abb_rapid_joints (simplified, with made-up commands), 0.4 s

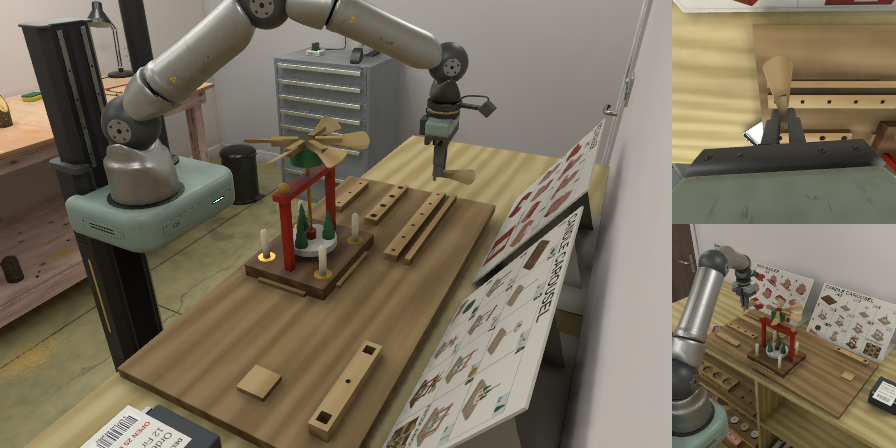R joints -22 47 8 68 -5 64 25, 615 297 963, 0 3 -100, 9 -100 -3, 10. Torso joints 518. Base. Camera 903 -687 1381, -42 77 -48, 88 48 -1
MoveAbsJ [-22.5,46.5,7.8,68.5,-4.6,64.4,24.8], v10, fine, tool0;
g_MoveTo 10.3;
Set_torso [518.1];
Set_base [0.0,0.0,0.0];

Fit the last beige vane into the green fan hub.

MoveAbsJ [-17.2,40.1,11.8,73.8,-7.0,67.2,6.2], v200, fine, tool0;
g_MoveTo 0.3;
Set_base [0.0,0.2,0.0];
